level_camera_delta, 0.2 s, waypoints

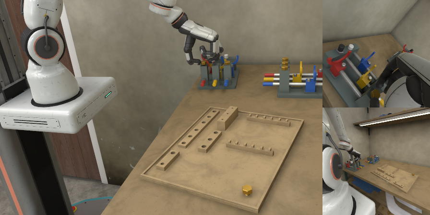R 113 444 1289, 0 100 0, 100 0 6, 13, tips 24 42 154, 24 92 157, 9 62 105, -14 57 94, -30 56 85. Base. Camera 541, -6 42 90, 99 13 0

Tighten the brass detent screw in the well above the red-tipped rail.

R500500500500500500499t500502500i500497500m500501500r500500500l500500500 B500500500
